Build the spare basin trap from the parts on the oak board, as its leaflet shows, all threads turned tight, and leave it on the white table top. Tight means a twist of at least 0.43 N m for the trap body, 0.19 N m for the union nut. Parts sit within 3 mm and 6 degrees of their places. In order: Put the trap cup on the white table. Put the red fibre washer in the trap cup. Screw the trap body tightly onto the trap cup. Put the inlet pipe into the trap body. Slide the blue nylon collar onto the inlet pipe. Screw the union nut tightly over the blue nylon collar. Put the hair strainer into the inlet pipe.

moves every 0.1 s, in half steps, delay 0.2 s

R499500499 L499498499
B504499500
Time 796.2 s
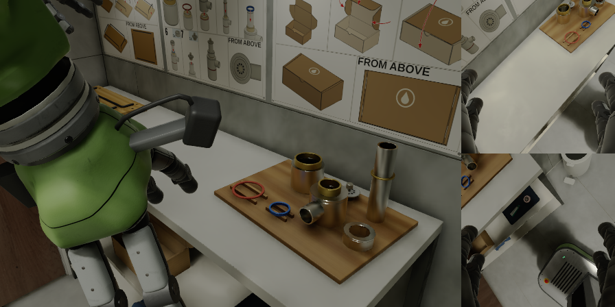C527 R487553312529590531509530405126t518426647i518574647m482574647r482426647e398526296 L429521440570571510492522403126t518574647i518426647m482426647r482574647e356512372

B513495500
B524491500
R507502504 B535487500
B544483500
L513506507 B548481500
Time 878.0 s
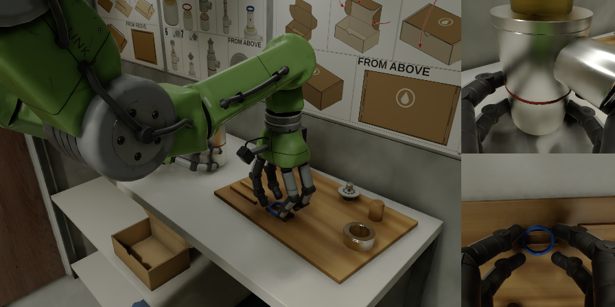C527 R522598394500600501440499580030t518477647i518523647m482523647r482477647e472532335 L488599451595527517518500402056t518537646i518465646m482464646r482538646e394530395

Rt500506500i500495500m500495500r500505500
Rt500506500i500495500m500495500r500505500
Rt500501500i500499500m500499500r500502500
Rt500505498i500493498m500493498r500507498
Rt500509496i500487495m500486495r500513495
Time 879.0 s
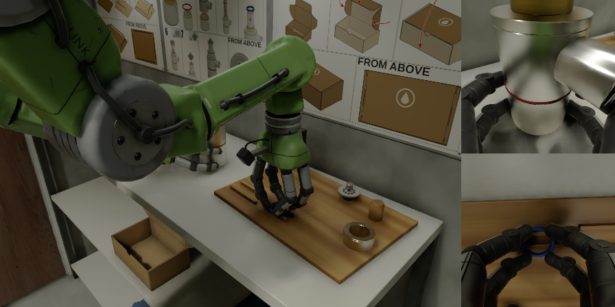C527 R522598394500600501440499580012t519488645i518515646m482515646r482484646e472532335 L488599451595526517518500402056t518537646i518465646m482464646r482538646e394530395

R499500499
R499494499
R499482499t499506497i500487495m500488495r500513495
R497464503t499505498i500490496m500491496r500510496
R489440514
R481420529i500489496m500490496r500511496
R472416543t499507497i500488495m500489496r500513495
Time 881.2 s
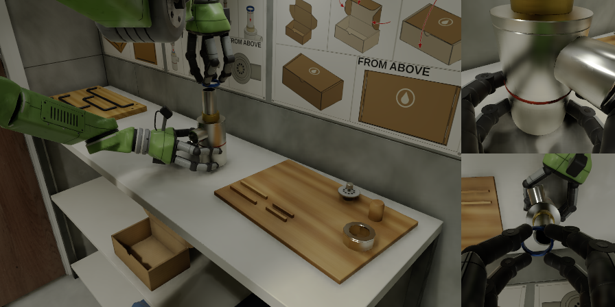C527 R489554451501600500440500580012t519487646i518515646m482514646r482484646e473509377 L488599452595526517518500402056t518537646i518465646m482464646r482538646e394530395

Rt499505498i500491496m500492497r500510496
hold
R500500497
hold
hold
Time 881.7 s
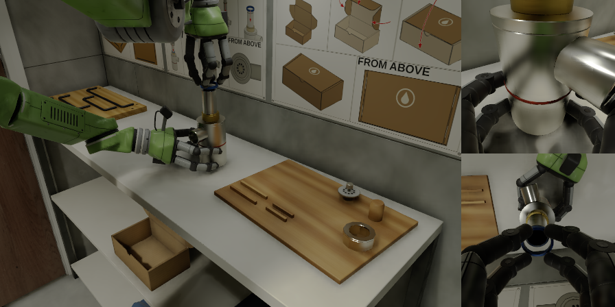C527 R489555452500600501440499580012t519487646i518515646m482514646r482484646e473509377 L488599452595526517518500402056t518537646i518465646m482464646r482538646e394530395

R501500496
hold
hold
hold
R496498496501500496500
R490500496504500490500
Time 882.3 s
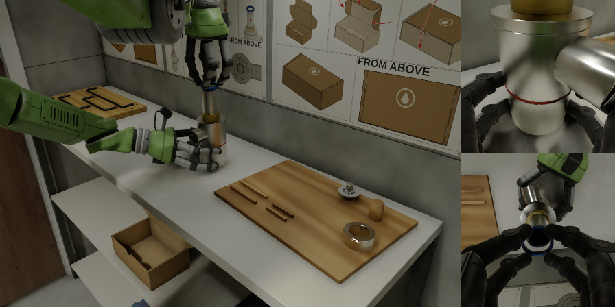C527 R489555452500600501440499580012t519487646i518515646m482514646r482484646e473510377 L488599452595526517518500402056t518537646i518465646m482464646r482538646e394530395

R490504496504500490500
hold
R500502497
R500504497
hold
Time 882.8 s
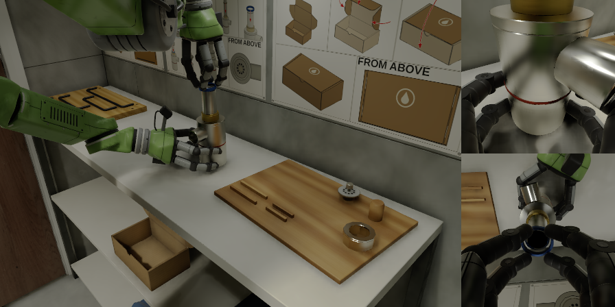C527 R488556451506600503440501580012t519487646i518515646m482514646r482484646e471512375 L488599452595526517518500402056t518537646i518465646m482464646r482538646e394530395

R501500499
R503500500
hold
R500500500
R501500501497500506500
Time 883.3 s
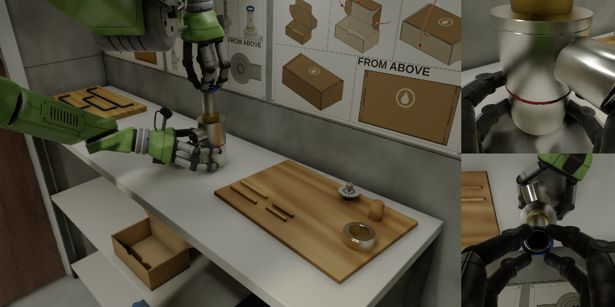C527 R488556452506600503440501580012t519487646i518515646m482514646r482484646e471512375 L488599452595526517518500402056t518537646i518465646m482464646r482538646e394530395

R503502500494500509500
R501502499494500509500
R500504497496500507500
R500508497
R500510497499500501500
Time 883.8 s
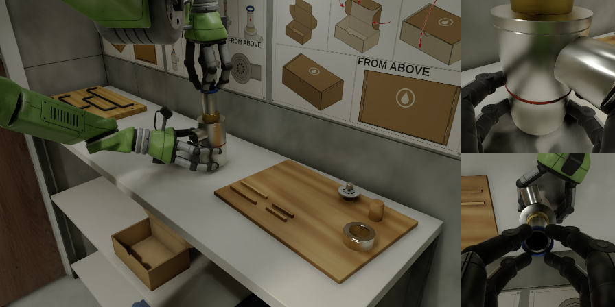C527 R489558452500600499440500580012t519487646i518515646m482514646r482484646e473510378 L488599452595526517518500402056t518537646i518465646m482464646r482538646e394530395

R499508499
R499510499
R499510496
R500510497
R500510497
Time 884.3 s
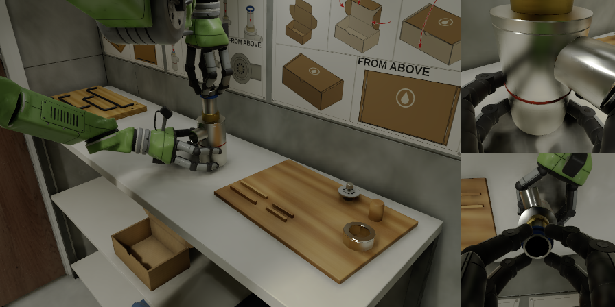C527 R488561452499600498440501580012t519487646i518515646m482514646r482484646e473510378 L488599452595526517518500402056t518537646i518465646m482464646r482538646e394530395

R500510497
R500510497
R499510499
R499510499
R500510497
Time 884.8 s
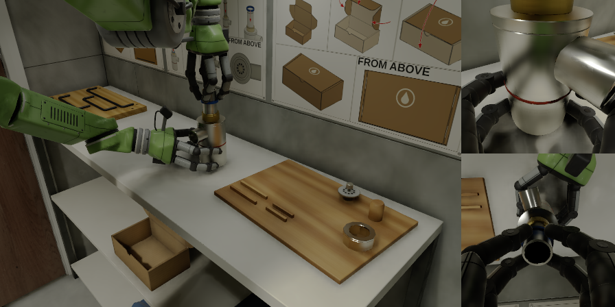C527 R488564452499600498440501580012t519487646i518515646m482514646r482484646e473511378 L488599452595526517518500402056t518537646i518465646m482464646r482538646e394530395

R500510497
R500510497
R500510497
R500510497
R500510497
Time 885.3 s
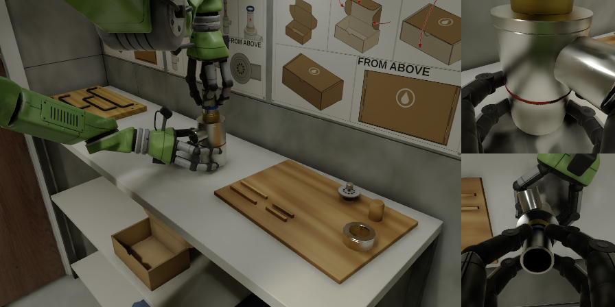C527 R489567452499600498440501580012t519487646i518515646m482514646r482484646e473512377 L488599452595526517518500402056t518537646i518465646m482464646r482538646e394530395

R500508497
R499506499
hold
hold
R500498497
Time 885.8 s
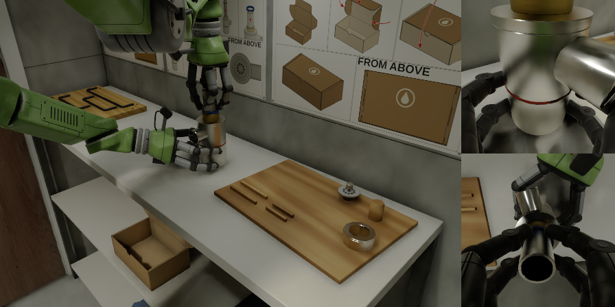C527 R488569452499600498440501580012t519487646i518515646m482514646r482484646e473513377 L488599452595526517518500402056t518537646i518465646m482464646r482538646e394530395

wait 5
R499496499
hold
hold
hold
R500498497500502500500i500491497
Rt499501499i500496498m500497498r500505498
Rt499494500i500503500m500504500r500498500
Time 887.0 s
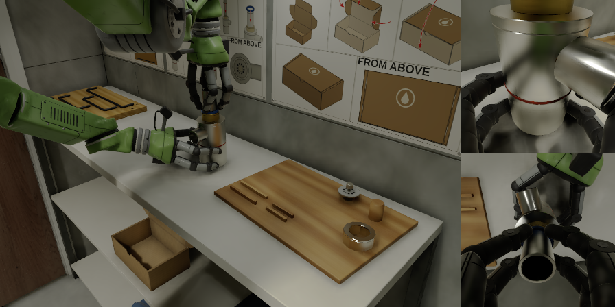C527 R488569452499600498440501580012t519487646i518515646m482514646r482484646e473513377 L488599452595526517518500402056t518537646i518465646m482464646r482538646e394530395

Rt499492501i500506501m500507501r500495501
R499496499t500492501i500507501m500508501r500494500
R499488499t500496501i500505501m500505501
R500464497i500502500r500498500
R500442497500498500500t500498500i500502500m500502500r500498500
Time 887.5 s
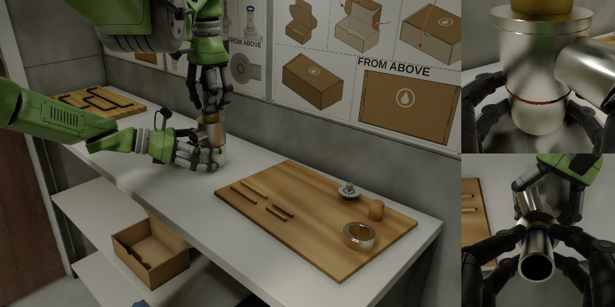C527 R488568452499600498441501581025t518479646i518520646m482520646r482480646e473512377 L488599452595526517518500402056t518537646i518465646m482464646r482538646e394530395

R504430496500492500500i500502500
R511432486500486500500
R532456456500470500500
R553488429500454500500t500498500i500503500m500503500r500497500
R562512416500448500500
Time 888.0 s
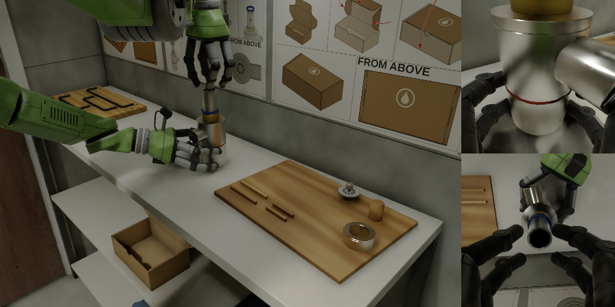C527 R491553450499600500434500575030t518477646i518523647m482523646r482478646e474509375 L488599452595526517518500402056t518537646i518465646m482464646r482538646e394530395

R567524414497448500500t500498500
R565532416497448500500
R563536419499446499500t500497500i500503500m500503500r500497500
R560538419499446499500
R561540420499448499500
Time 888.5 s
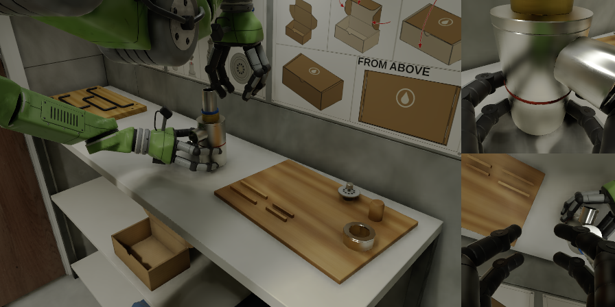C527 R508557428499600500407499536035t518475646i518525647m482525646r482475646e478515358 L488599452595526517518500402056t518537646i518465646m482464646r482538646e394530395

R561542420500448500500
R560542421501448499500t500497500i500503500m500503500r500497500e501508453
R557542421500448497500
R557544421499448499500r500497500
R558546423499450499500t500498500i500502500m500502500r500497500
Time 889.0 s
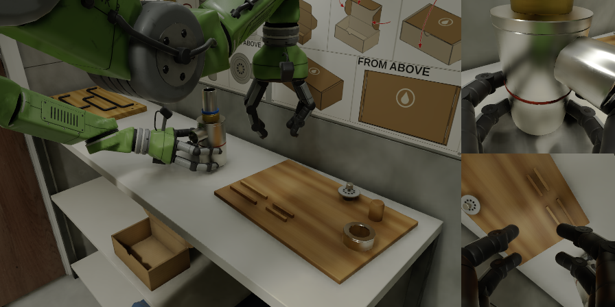C527 R525569406500600500401500486042t518471646i518529647m482529646r482471646e479519344 L488599452595526517518500402056t518537646i518465646m482464646r482538646e394530395

R558546423500450497500i500502500m500502500r500498500
R557546424501448499500
R556548426500448497500t500499500
R553546429500450497500
R547542437500456497500
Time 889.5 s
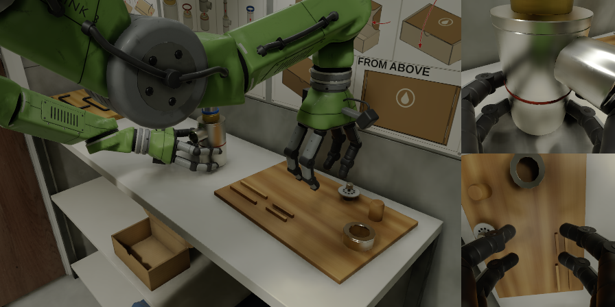C527 R541582385499600501420500440047t518468646i518532647m482532646r482468646e481521337 L488599451595527517518500402056t518537646i518465646m482464646r482538646e394530395

R532534456500468497500
R518522476500480497500
R508510489500490497500
hold
hold
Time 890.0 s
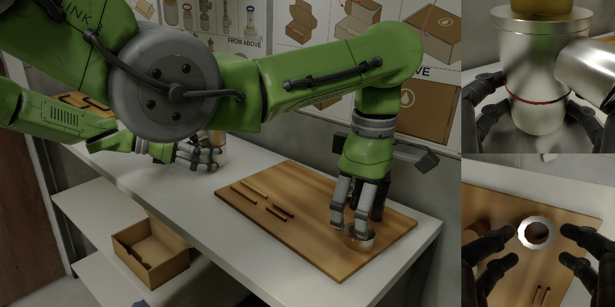C527 R551592373500600501442501418048t518468646i518532647m482532646r482468646e484523334 L488599451595527517518500402056t518537646i518465646m482464646r482538646e394530395

hold
hold
hold
R497498500
R496498501
hold
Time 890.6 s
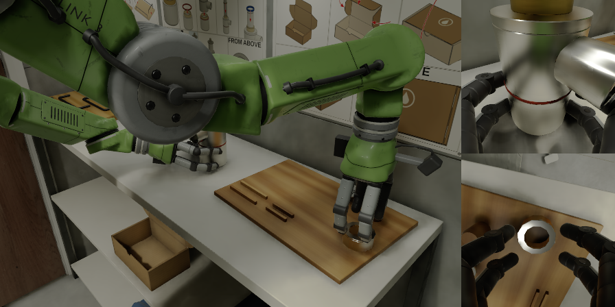C527 R551592373501600501443501418048t518468646i518532647m482532646r482468646e483523334 L488599451595527517518500402056t518537646i518465646m482464646r482538646e394530395

hold
hold
R499502499
R500506500
R500514500499500501500
R500520500
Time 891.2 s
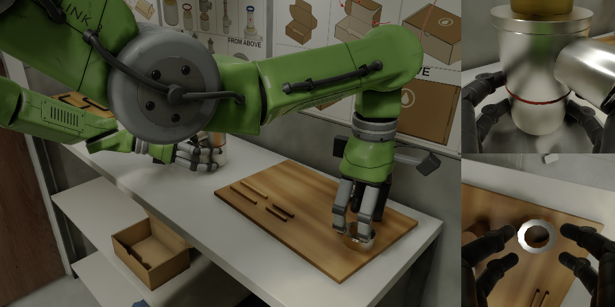C527 R551593373501600501443501418048t518468646i518532647m482532646r482468646e483523335 L488599451595527517518500402056t518537646i518465646m482464646r482538646e394530395

R500524500
R499522499500500500500
R499516499
R497510500t500503500i500497500m500498500r500503500
R499502499500500500500t500505500i500495500m500495500r500505500
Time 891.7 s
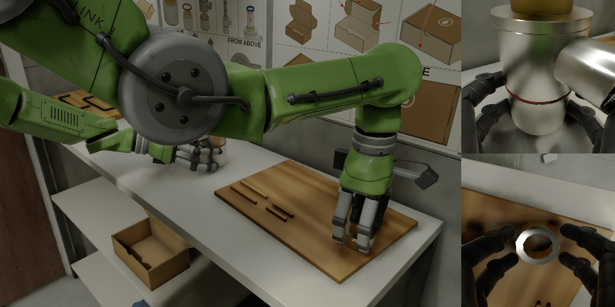C527 R551599373500600500443500418048t518468646i518532647m482532646r482468646e485524335 L488599451595527517518500402056t518537646i518465646m482464646r482538646e394530395

Ri500495500
R499498499t500505500i500495500m500495500r500505500
Rt500505500i500495500m500496500r500505500
Rt500505500i500495500m500496500r500505500
Rt500499500i500499500m500496500r500499500
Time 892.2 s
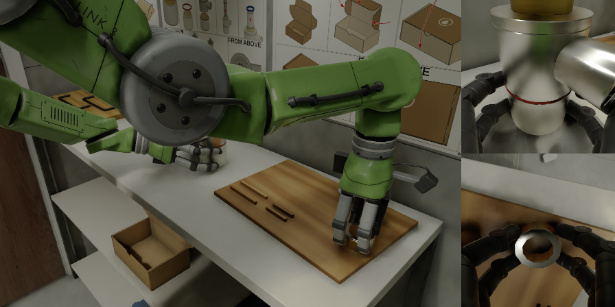C527 R551599373499600500443500418036t518475647i518526647m482526646r482474647e485524336 L488599451595527517518500402056t518537646i518465646m482464646r482538646e394530395

Rt500506498i500490497m500492498r500508498
Rt500513496i500481494m500482495r500518494
Rt500516495i500478492m500480493r500523492
Rt500512496i500483494m500484495r500518494
hold
R497496500
R497492500
R496482501500496500500
R493472507500492500500
R479458524500482500500
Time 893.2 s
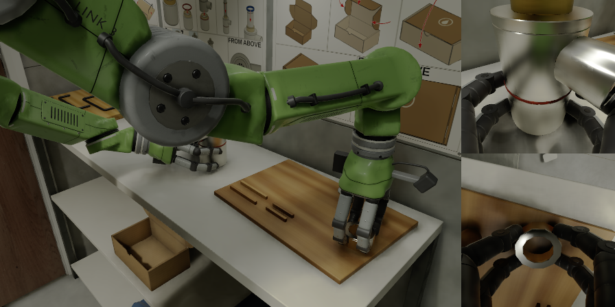C527 R551598373499600500443499418032t519476646i518524646m482524646r482476646e485523335 L488599451595527517518500402056t518537646i518465646m482464646r482538646e394530395

R465446541500470500500
R454442556500464500500t500512496i500481494m500483494r500518494
R447442563500460500500t500514495i500479493m500480493r500521493
R444444566501458501500t500516495i500477492m500478492r500523492
R444446569501460501500t499516494i500475491m500477491r500524491
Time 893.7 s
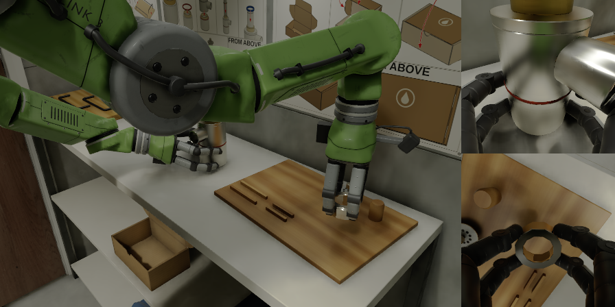C527 R543586383500600500465500406032t519476646i518524646m482524646r482476646e481520337 L488599451595526517518500402056t518537646i518465646m482464646r482538646e394530395

R443448570500460503500
R443450570500458503500
R443452570500458500500
R440452570500460500500
R440454570501460501500
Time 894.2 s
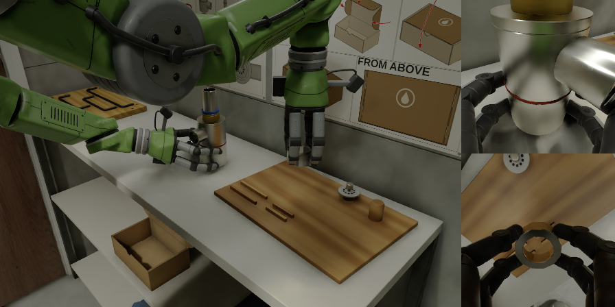C527 R528571403500600500504500400031t519477646i518524646m482524646r482476646e479515344 L488599451595527517518500402056t518537646i518465646m482464646r482538646e394530395

R442456572501460501500
R442456572501460501500
R442458572501460501500
R442460572501460501500
R440462573501460501500
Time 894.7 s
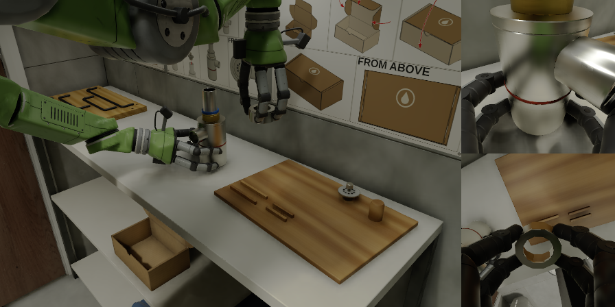C527 R512559423500600500541500409031t519477646i518524646m482524646r482476646e478508356 L488599451595527517518500402056t518537646i518465646m482464646r482538646e394530395

R439466574501460501500
R439472574501460501500
R440484570503462500500
R447498560503466500500
R467512537503476500500
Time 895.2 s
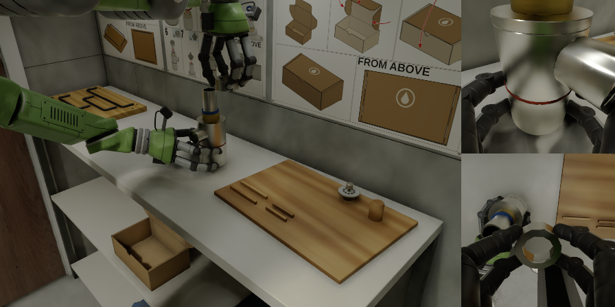C527 R496551444499600499573500431031t519477646i518524646m482524646r482476646e475499372 L488599452595527517518500402056t518537646i518465646m482464646r482538646e394530395

R486518517503486500500
R496512504
hold
hold
R500500497500500500500
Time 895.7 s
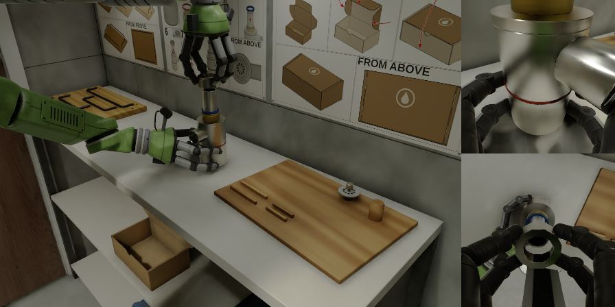C527 R489554452500600500583500444031t519477646i518524646m482524646r482476646e473498376 L488599452595526517518500402056t518537646i518465646m482464646r482538646e394530395

hold
hold
R499502499499500501500
R499508499496500501500
R499510499496500501500
R499508499497500503500
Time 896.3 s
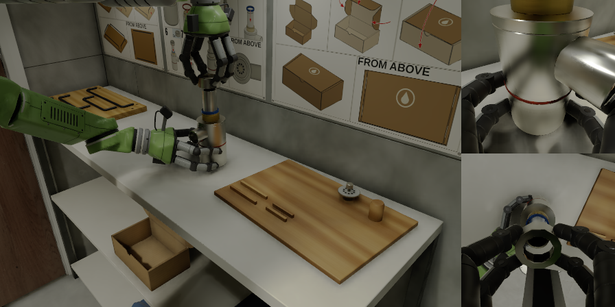C527 R489554452499600499583500444031t519477646i518524646m482524646r482476646e473498377 L488599452595526517518500402056t518537646i518465646m482464646r482538646e394530395

R500508497497500503500
R500508497496500501500
R499508499
R499508499497500503500
R499508499497500503500
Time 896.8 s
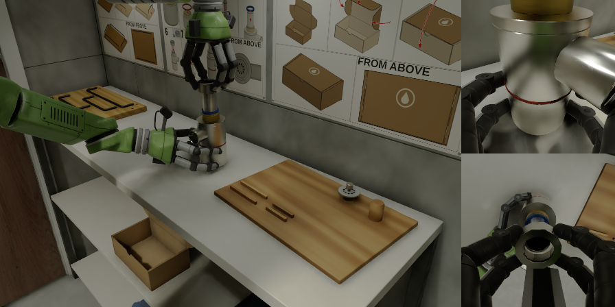C527 R489557452497600495583500444031t519477646i518524646m482524646r482476646e474497379 L488599452595526517518500402056t518537646i518465646m482464646r482538646e394530395

R501508499497500503500
R500508497
R499508499
R499506499
hold
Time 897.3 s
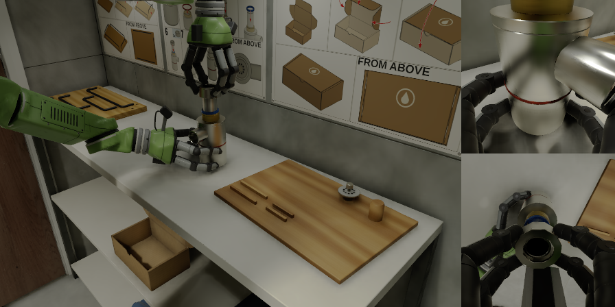C527 R489560452495600493583500444031t519477646i518524646m482524646r482476646e475497381 L488599452595526517518500402056t518537646i518465646m482464646r482538646e394530395

R499500496
R497500494
R497500494
R497500494
R499502496503500497500
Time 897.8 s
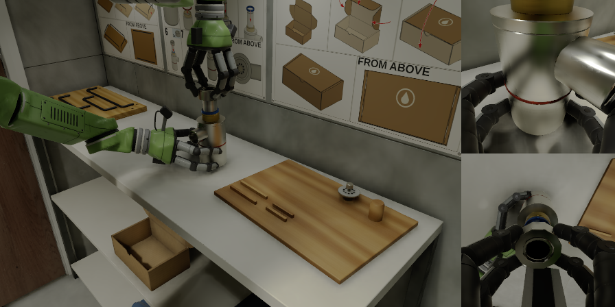C527 R489561451495600493583500444031t519477646i518524646m482524646r482476646e475498380 L488599452595526517518500402056t518537646i518465646m482464646r482538646e394530395

R499504496508500494500
R499506496510500493500
R499508496508500494500
R500512497
R500516497
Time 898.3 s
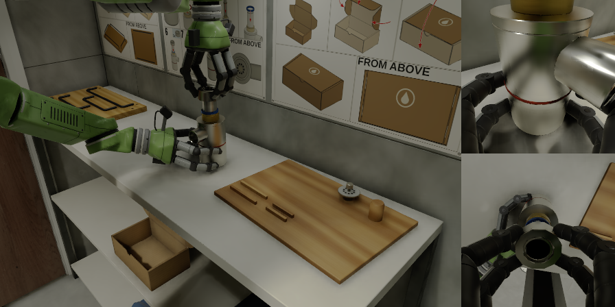C527 R489561451499600499583500444031t519477646i518524646m482524646r482477646e473502376 L488599452595526517518500402056t518537646i518465646m482464646r482538646e394530395

R500498497 L500498500500500500500
R500494497
R501498499 L499498499
hold
hold
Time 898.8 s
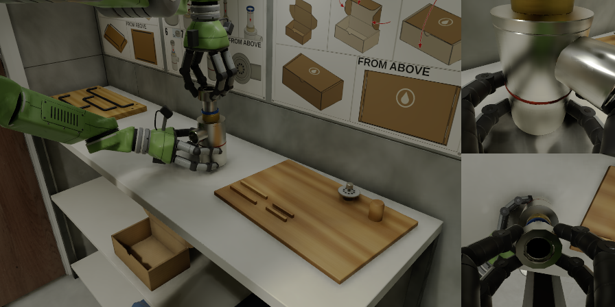C527 R489561452499600500583501444031t518477646i518524646m482524646r482477646e473501376 L488599452595527517518500402056t518537646i518465646m482464646r482538646e394530395

hold
R500492497
R500488497
R500482497501500499500
R499478499
R499476499
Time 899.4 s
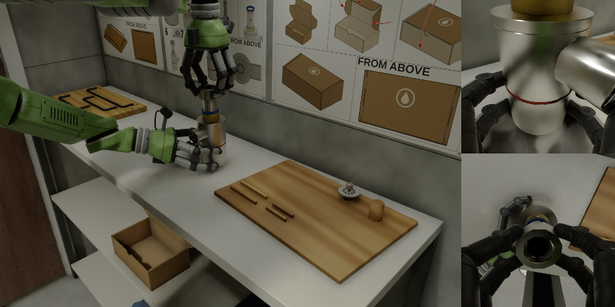C527 R489560451500600500583500444031t518477646i518524646m482524646r482477646e473501376 L488599452595527517518500402056t518537646i518465646m482464646r482538646e394530395

R499476499
R497482497499500499500
R497488497
hold
hold
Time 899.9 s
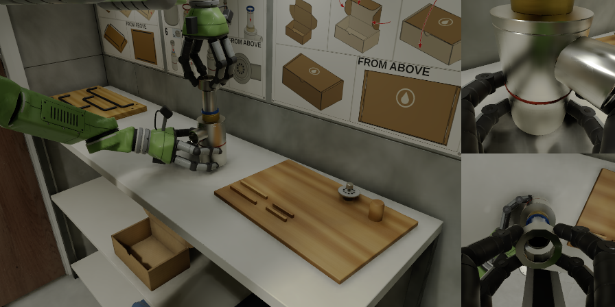C527 R488554451501600500583500444031t518477646i518524646m482524646r482477646e472499376 L488599452595527517518500402056t518537646i518465646m482464646r482538646e394530395

hold
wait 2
R500502497
R500504497
hold
hold
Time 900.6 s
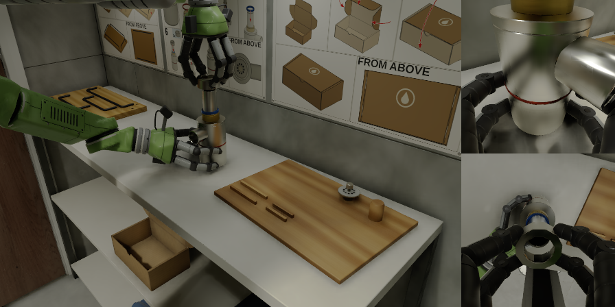C527 R489555451501600500583499444031t518477646i518524646m482524646r482477646e472499376 L488599452595527517518500402056t518537646i518465646m482464646r482538646e394530395

hold
R500500497
R499504499503500500500
R499508499506500500500
R497510497506500497500
R497510497506500497500
R499508499506500497500t500515495i501474490m501476490r501522492
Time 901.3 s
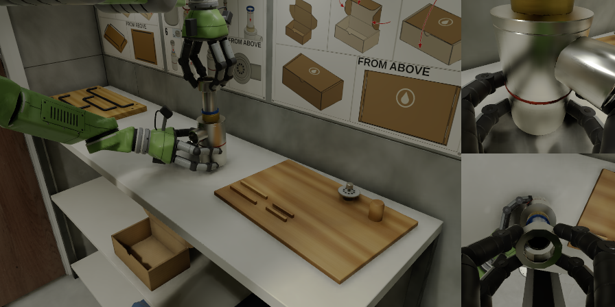C527 R489556451501600502583500444031t518477646i518524646m482524646r482477646e472501374 L488599452595527517518500402056t518537646i518465646m482464646r482538646e394530395

R500510497506500497500
R499508496506500497500
R499510496503500497500
R499508499
R499508499
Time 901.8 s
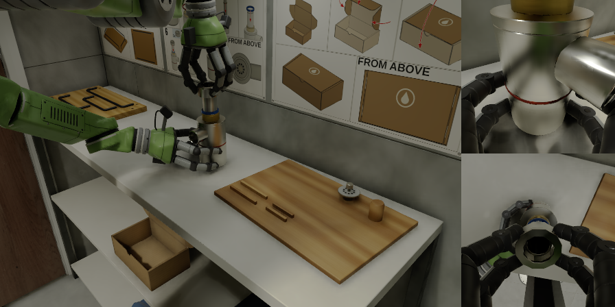C527 R488559451504600507583501444031t519477646i518524646m482524646r482477646e471505371 L488599452595527517518500402056t518537646i518465646m482464646r482538646e394530395

R499506499
hold
R500500500
R501500501
hold
